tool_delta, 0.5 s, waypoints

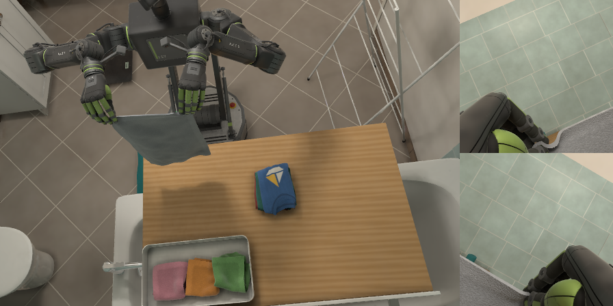R -458 919 503, 25 72 -65, 6 -68 -73, 0, tips 17 44 125, 23 54 127, 5 50 127, -13 47 122, -27 49 109. L -240 919 520, -25 70 -67, -6 68 73, 0, tips 15 -39 124, 21 -52 126, 3 -48 125, -12 -47 121, -28 -49 109. Base. Camera 2248, -10 92 38, 99 11 0

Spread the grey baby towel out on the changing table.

R502442498509501502500t504543476i495474487m500487492r500501500l500500500 L500558496491500497500t505464479i497525487m502510494r500500500l500499500 B500500500
